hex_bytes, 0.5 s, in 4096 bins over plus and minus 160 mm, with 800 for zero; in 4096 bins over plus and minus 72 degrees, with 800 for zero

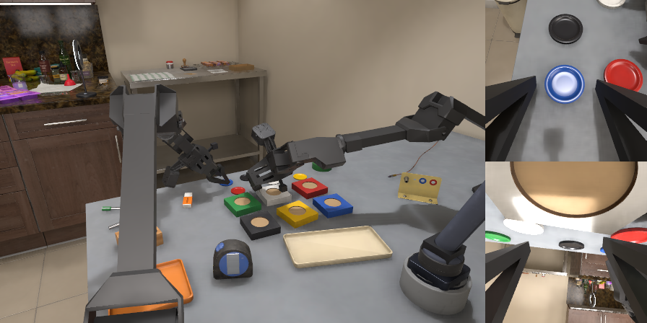R 47 408 808, -31 65 70, -84 15 -52, 66. L -66 418 838, 58 77 27, 42 0 -91, 54. Camera 439, -1 40 92, 100 2 0

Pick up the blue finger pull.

8AA7D08527EB7EE8840007E47E585F8158068162E9
